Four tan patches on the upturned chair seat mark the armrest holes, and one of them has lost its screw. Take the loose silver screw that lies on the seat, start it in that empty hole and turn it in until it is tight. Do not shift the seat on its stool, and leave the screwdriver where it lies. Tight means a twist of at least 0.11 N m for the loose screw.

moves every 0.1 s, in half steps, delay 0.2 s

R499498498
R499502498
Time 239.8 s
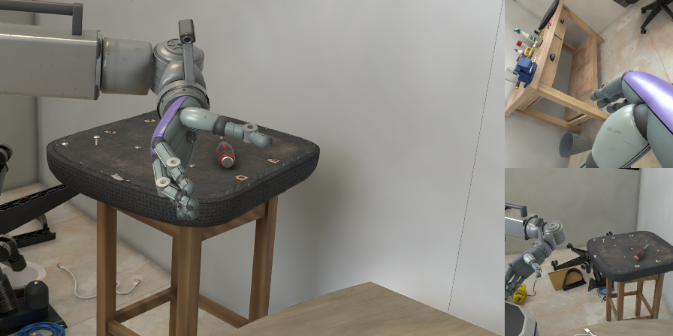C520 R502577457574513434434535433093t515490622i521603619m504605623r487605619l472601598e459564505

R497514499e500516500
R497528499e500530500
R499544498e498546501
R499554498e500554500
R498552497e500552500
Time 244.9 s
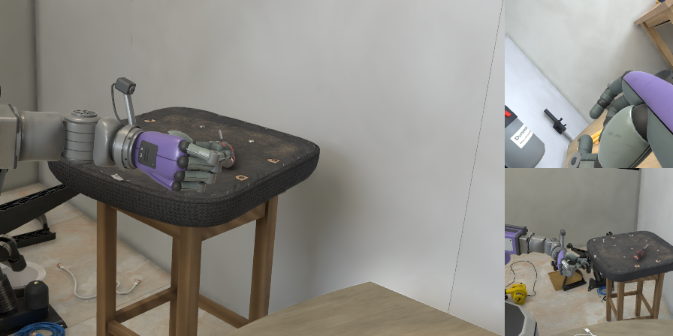C520 R503598528594513530532483407009t517528604i518567605m506536587r491532578l482532570e424597528

R484494592478464500500
R481496590477466498500
R477498592477466498500
R475498589477466498500
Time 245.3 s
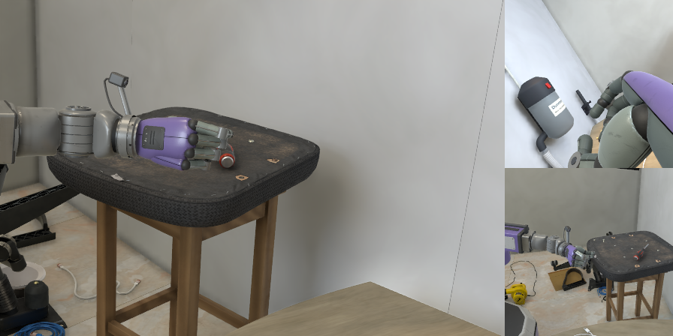C520 R501597548585519549553470420009t517528604i517568605m506536587r491532578l482532570e421597532

R469498588477466498500
R466498585476466497500
R463500585476466497500
R459500583478466496500
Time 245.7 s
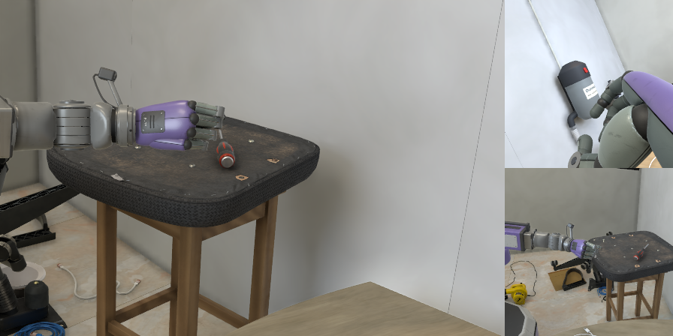C520 R494598568571528564569457442009t517528604i517568605m506536587r491532578l482532570e419596536

R457500579478466496500
R454502579477466494500
R452502575475466495500
R448504573475468495500
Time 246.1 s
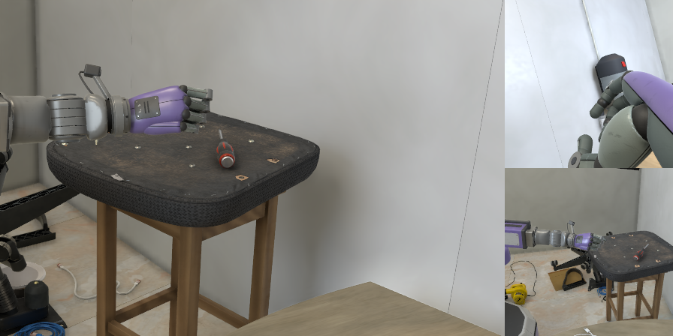C520 R485599585556537574578447467009t517528604i517568605m506536587r491532578l482532570e416595540

R443504569477468494500
R442504568477468494500
R440506564477468494500
R438506563476466492500
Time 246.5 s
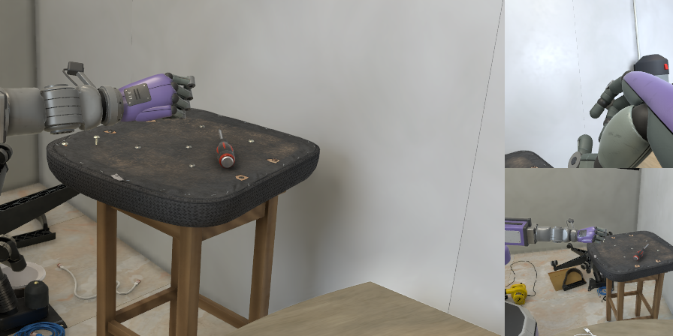C520 R476601598544547577580442490009t517528604i517568605m506536587r491532578l482532570e413594544

R435506558476466492500
R436506555476468492500
R436508555476468492500
R440512557476468492500
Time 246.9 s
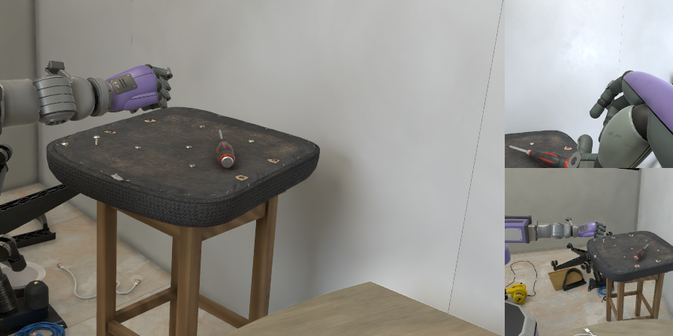C520 R462603611528559575576438520009t517528604i517568605m506536587r491532578l482532570e410592548

R444512557477468491500
R447512557477468491500
R447512554477468491500
R446514555477468491500
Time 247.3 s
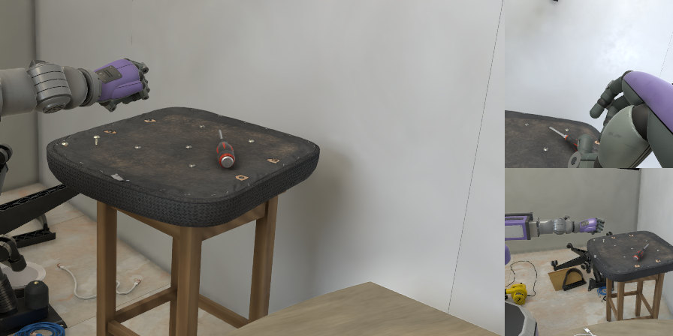C520 R451606621518569570567439543009t517528604i517568605m506536587r491532578l482532570e408589555

R446514553476468489500
R447514550476468489500
R447516547476468489500
R448516544477470491500
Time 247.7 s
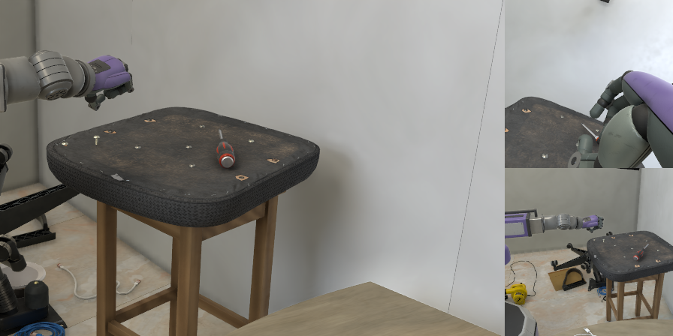C520 R440610631509579561551444565009t517528604i517568605m506536587r491532578l482532570e408587563

R457512536480474492500
R467508527486480493500
R482504512492488496500
R492500503497496499500
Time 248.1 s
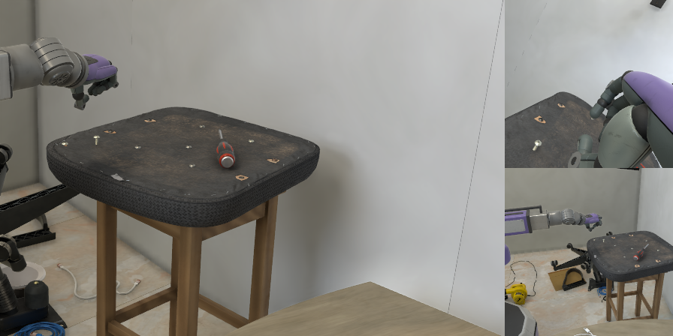C520 R431613639504587550534452581009t517528604i517568605m506536587r491532578l482532570e407584572

R499498498
hold
hold
hold
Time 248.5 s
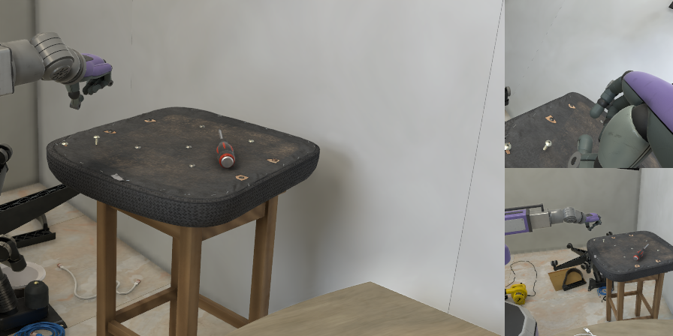C520 R429614641503588548531454583009t517528604i517568605m506536587r491532578l482532570e407584572

hold
R501496497
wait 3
R500506507495508503500
R501514516490518507500
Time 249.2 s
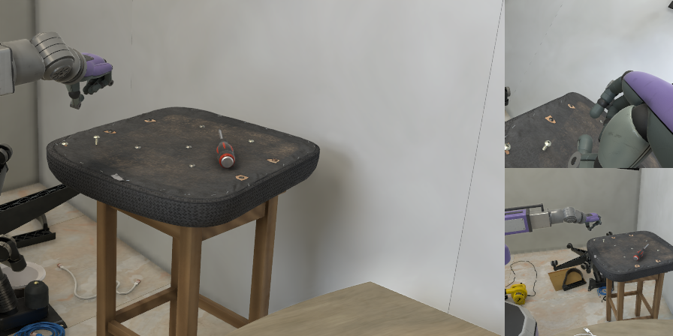C520 R429614640503588548531454583009t517528604i517568605m506536587r491532578l482532570e407584572

R501522526486528507500
R503526529484532508500
R502528532482534509500
R503528534482536509500
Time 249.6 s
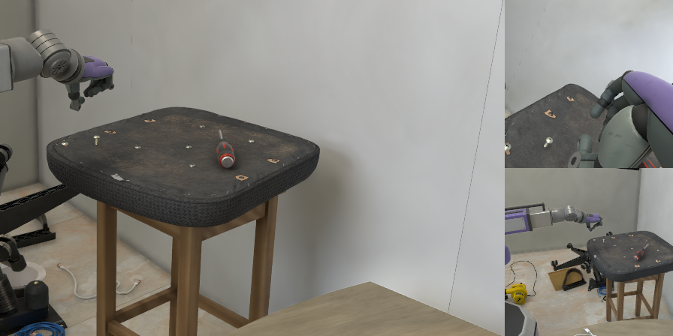C520 R430617644505591541543461581009t517528604i517568605m506537587r491532578l482532570e403584580

R503528534481536508500
R505530533479536509500
R505530533481536511500
R507530532482536509500
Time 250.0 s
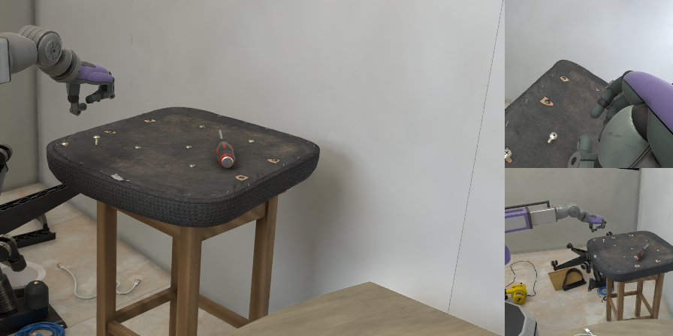C520 R430624650507596528564474573009t517528604i517568605m506536587r491532578l482532570e399584594

R504530531482536509500
R504532528482536509500
R504534524482534509500
R505536518481534508500
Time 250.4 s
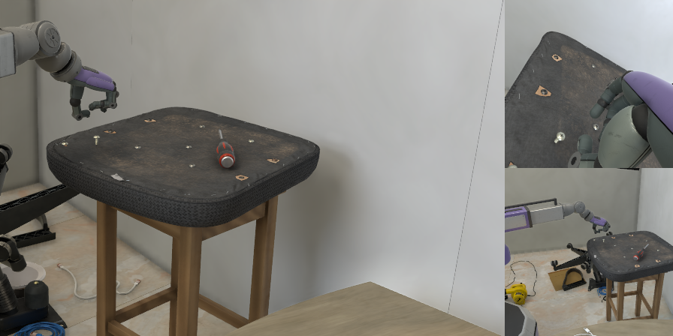C520 R431630656505599514581488557009t517528604i517568605m506536587r491532578l482532570e397585609

R502532511484528508500
R501524504487520506500
R500512500493512504500
hold
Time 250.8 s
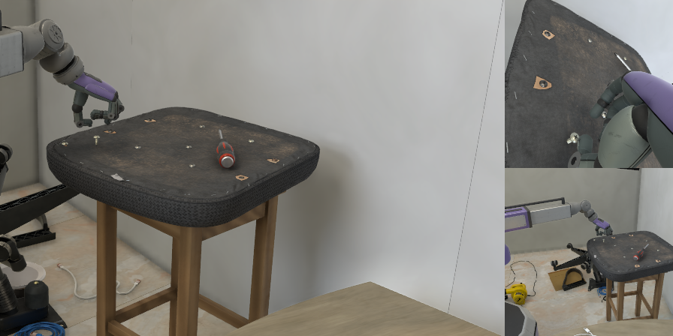C520 R432637659501600502592498540009t517528604i517568605m506536587r491532578l482532570e397588621

hold
hold
R498504494
R495508489
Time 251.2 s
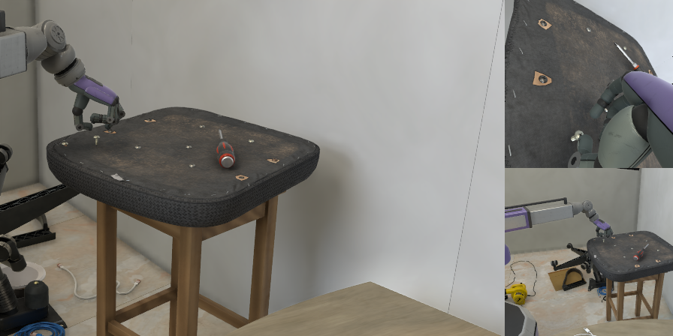C520 R432638659500600500593500536009t517528604i517568605m506536587r491532578l482532570e397588622

R495516489
R496520493
R499522498
R499520498
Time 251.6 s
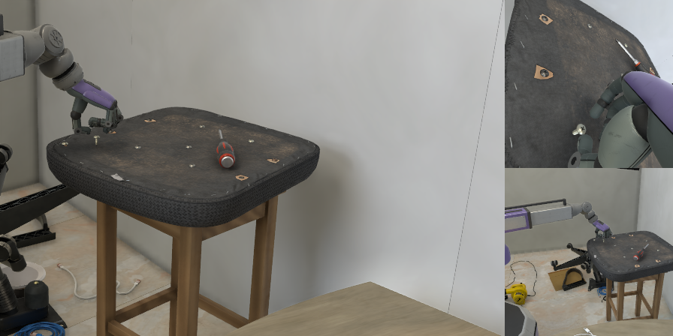C520 R431642658500600500593500536009t517528604i517568605m506536587r491532578l482532570e397590621

R501518497
R501514497
hold
hold
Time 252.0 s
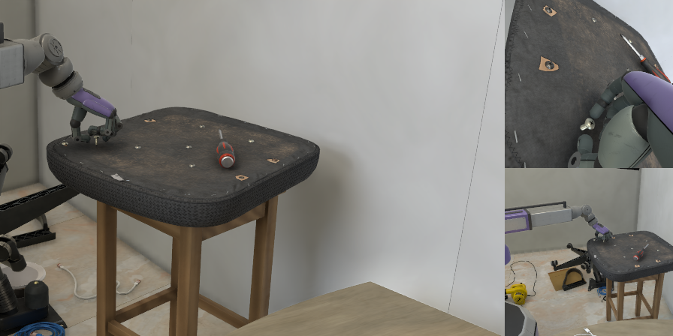C520 R431645658500600500593500536009t517528604i517568605m506536587r491532578l482532570e397594621

hold
R500498500t500502500i500498500
Rt500505500i501495500
R498498501i501495499
Ri501495499
Rt500502500i500495499
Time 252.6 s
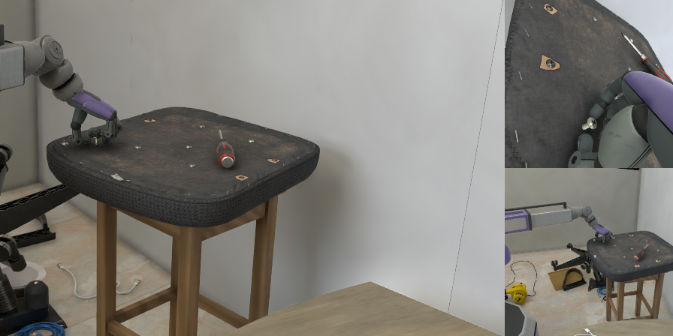C520 R431646658500600500593500536005t517531604i518565605m506536587r491532578l482532570e397594621

Ri500495499
Rt500502500i500495499
Rt500503500i501495499
Rt500504500i501495499
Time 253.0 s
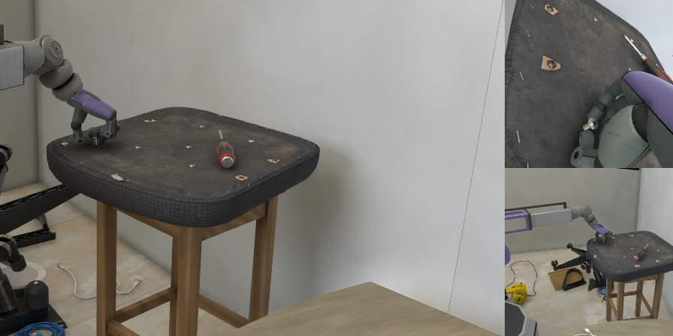C520 R431646658500600500593500536000t517534604i519559604m506536587r491532578l482532570e396594621

Rt500504500
Rt500504499i500497499
Rt501501498
Rt501502497i501496497m500498496r500499496l501500497
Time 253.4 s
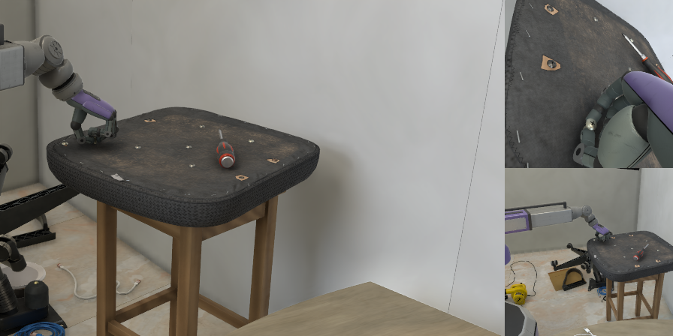C520 R431646658500600500593500536000t517537605i520555604m506536587r491532578l482532570e396594621

R501496497t501503497i501495497l502499496
R501490497t500505498i501495497m500498496r500499496
R502482499i501495497m501498496r500499496l502500496
R500476500m501498496r500499496l502500496
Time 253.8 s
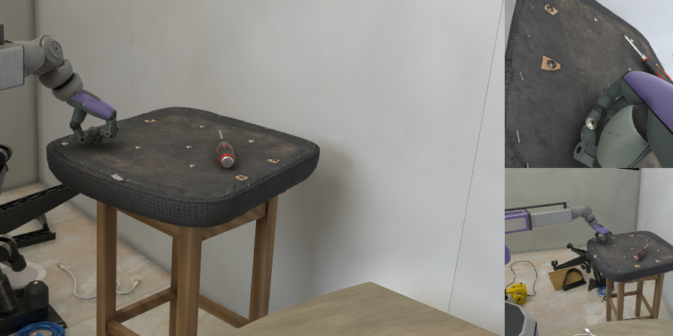C520 R431645658500600500593500536000t518539603i520552602m506534583r491531575l482531567e396594621

R499472498m500499496r500499496l501500496
R499468498t500503499m500499496r500499496l501499496
R501470497t501504498m500499496r500499496
R502482499m500499496r500499496l501500497
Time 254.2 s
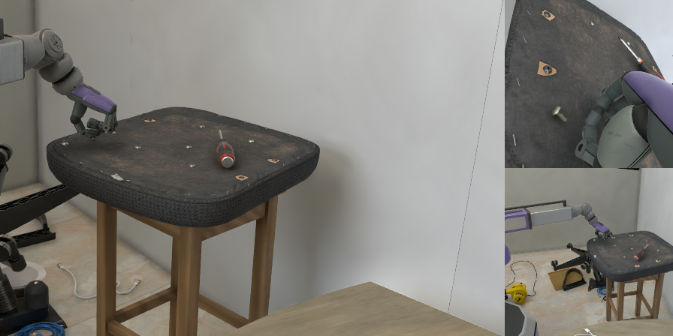C520 R431640658500600500593500536000t517540603i520551601m507533578r491529571l483531562e396589621

Rm500499496r500499496
Rt500502499i500499499m500500496r500500496l500501498
Rt500501500i500499500m500501499r500501498l500501501
Rm500501502r500501500l500500503
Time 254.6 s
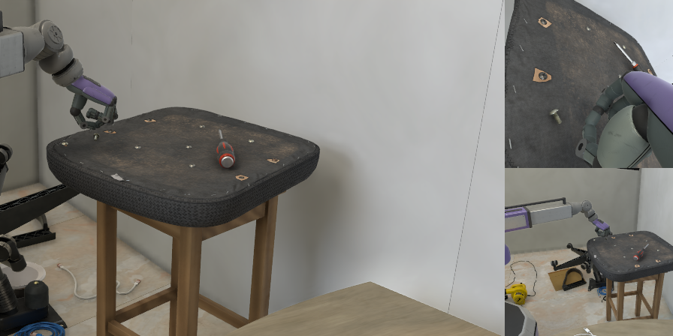C520 R431638658500600500593500536000t518540603i520551601m507532574r492528567l483530558e397588621

Ri500499500m500501504r500501501l501500505
Ri500499499m500501504r500500502
R499498498r500500501l500500502
R498498504500502500500t500500499i500501500m500501503r500500501l500500502
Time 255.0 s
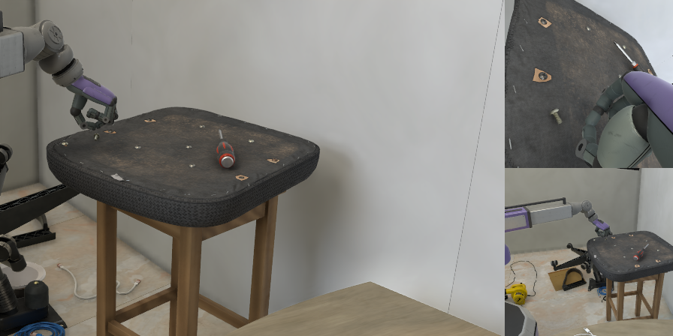C520 R431638658500600500593500536000t517540603i520552602m507533575r492530568l483531561e397588621

R497500509500506500500t500496500i499507501m500501503r500501503l500500502
R495502518500514500500t500492502i498512503m499503505r500500505l500502508
R494504523500520500500t500491501i498512502m499503505r500500505
R492508527500522500500i499507502m500501503r499501504
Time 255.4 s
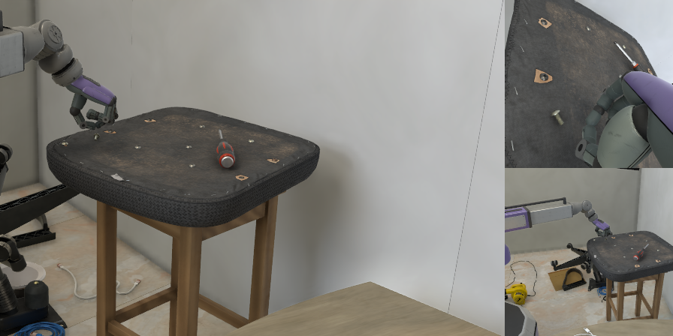C520 R431638659500600500594500534000t517538603i519556603m507534579r492530572l483531563e396588624

R493512526500522500500m500501502r499501502l500501502
R493518519500522500500m500500502r499501502l500500502
R498524511500524500500l500500502
R498524504500520500500
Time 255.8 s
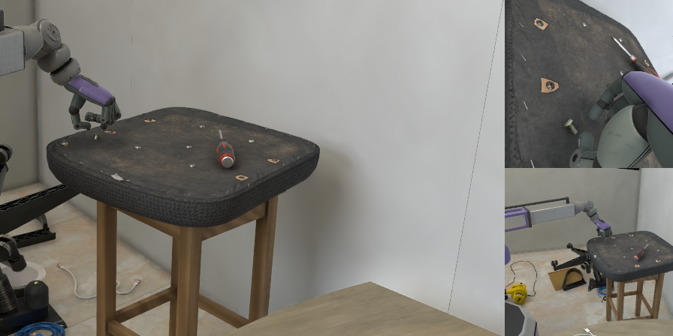C520 R429641664500600500598500520005t517530604i518565605m506536583r491531577l482532569e394590632

R500520500500516500500m500500502
R499512498r500500499
R499504498500504500500
Rm500500501
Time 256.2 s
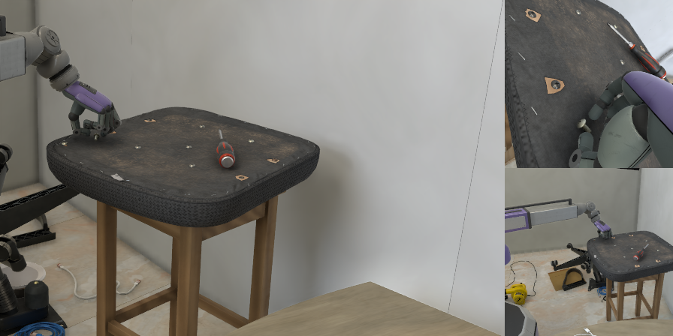C520 R429645665500600500600500507005t517530604i518565605m506536586r491531579l482532570e393594636

R502498499
R502498499
hold
hold
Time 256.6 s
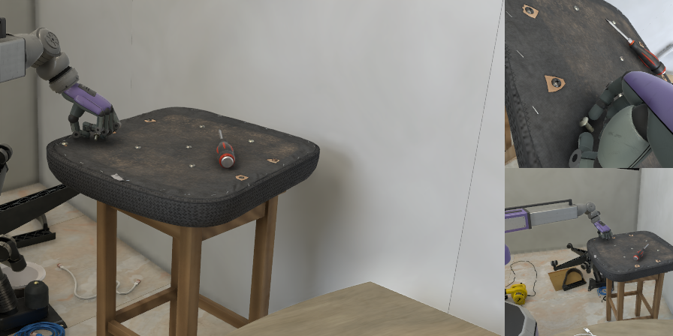C520 R429646666500600500600500506005t517530604i518565605m506536587r491531579l482532570e393594636

hold
R502500499
R502502499
R502506499
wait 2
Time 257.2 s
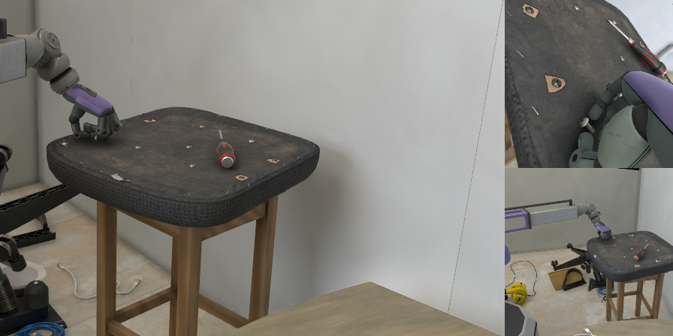C520 R429646666500600500600500506005t517530604i518565605m506536587r491531579l482532570e393595636

Rt500501500i500499500
Rt500504500i500496500
Rt500505500
Ri500496500
Rt500503500i501496499
Ri501496499
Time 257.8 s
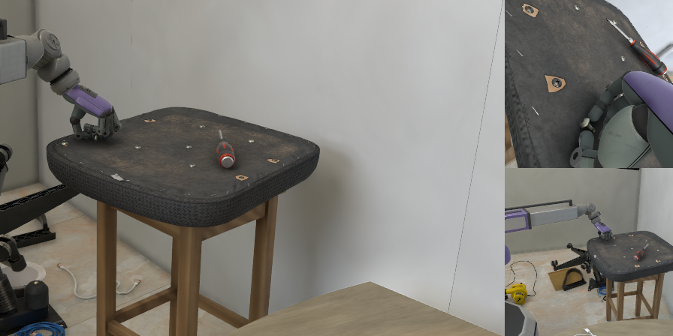C520 R429647666500600500600500506000t517534604i518561604m506536587r491531579l482532570e393595636

Rt500502500i501496499
Rt500502500i500496499
Rt500503500i500496499
Rt500503500i500496499
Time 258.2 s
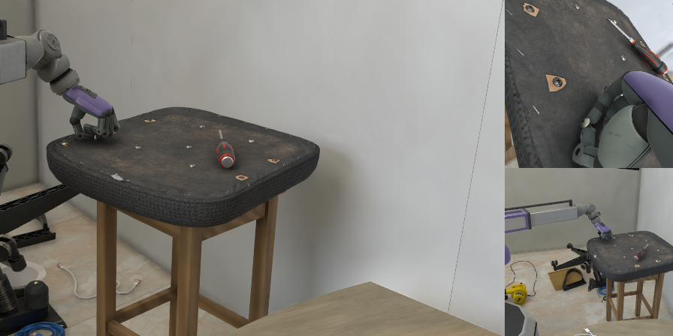C520 R429647666500600500600500506000t517537604i520557603m506536587r491531579l482532570e393595636

Rt500500499i500499499
Rt501502498i501498499m500499497r500499497l501500498
Ri501498498m500498496r501499496l502499496
Rt501504498i501497498m500498496r501499496
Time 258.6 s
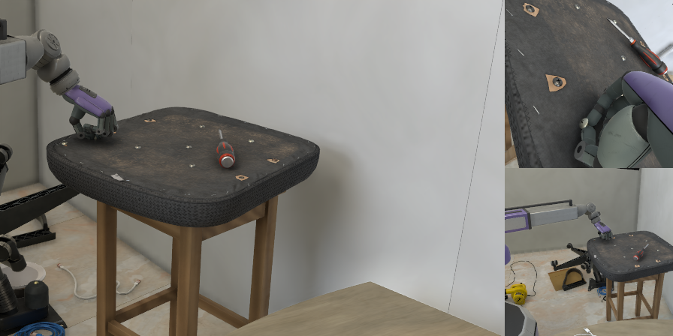C520 R429647666500600500600500506000t517538604i520554603m506536586r491531578l482532570e393595636

Rm500498496r500499496l501499496
Ri500497499m500498496r500499496l501499496
Rm500499496r500499496l501499496
Rm500499496r500499496l501500497
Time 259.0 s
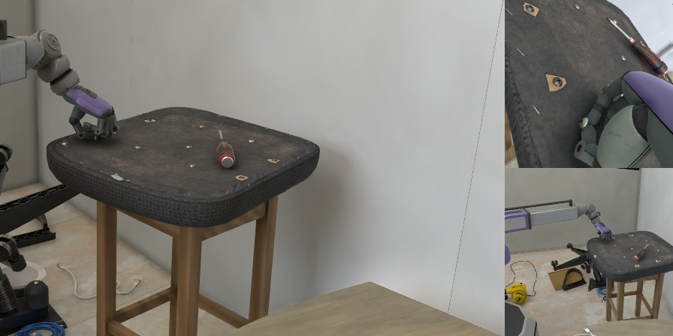C520 R429647666500600500600500506000t518539603i520554602m506534582r492530574l483531565e393595636

Rt500504499i500497499m500499496r500499496l501500498
Rm500499496r500499496l500500498
hold
Ri501497498m500500497r500500497l500501499
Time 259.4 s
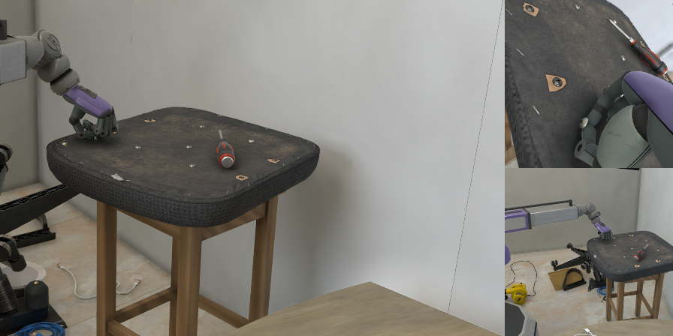C520 R429647666500600500600500506000t518539603i520553602m507532577r492529570l484530561e393595636

hold
hold
R501494497r500500498
R502490499
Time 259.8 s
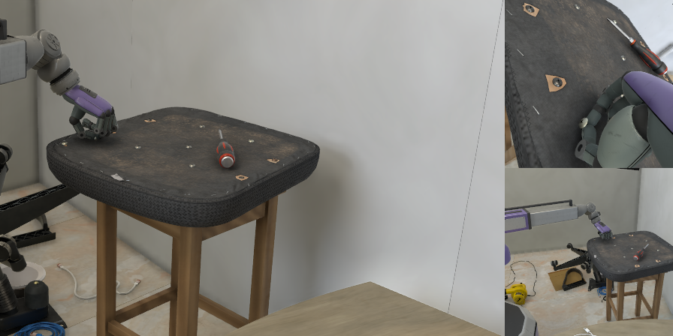C520 R429647666500600500600500506000t518539604i520553602m507532574r492528568l483531559e393595636

R500482500
R500480500
R499478498
R501478497
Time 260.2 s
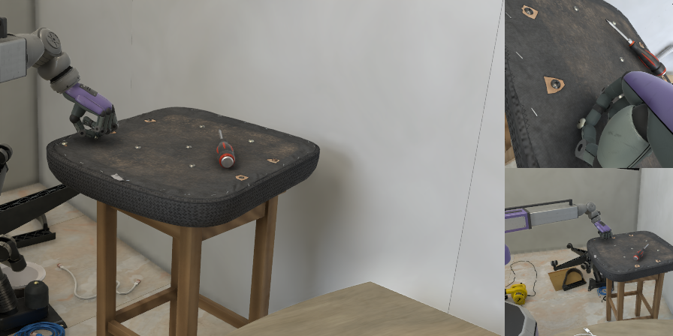C520 R429644666500600500600500506000t518540604i520553602m507532573r492529567l483531559e393593636

R501484497
hold
R499496498
hold
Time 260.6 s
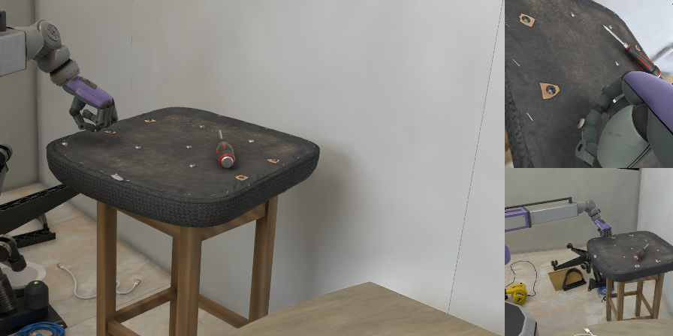C520 R429641666500600500600500506000t518540604i520553602m507532573r492529567l483531559e393590636

Rt501504497r500501498
R507498493500498500500
R521498481500492500500
R539496464500486500500
R558496450502480499500
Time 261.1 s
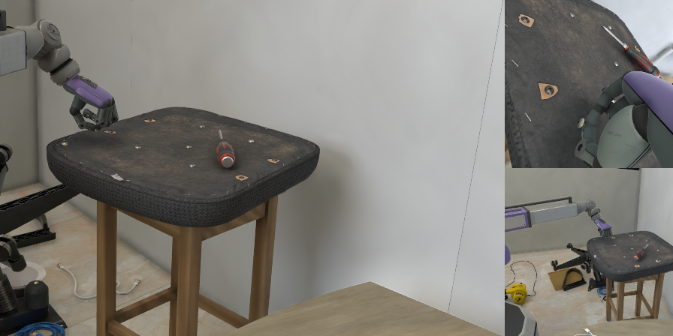C520 R431641664500600499600500508000t518540604i520553602m507532573r492529566l483531559e394590635

R568496440502476499500
R574496434500474500500
R572494435500476500500
R573496437500476500500
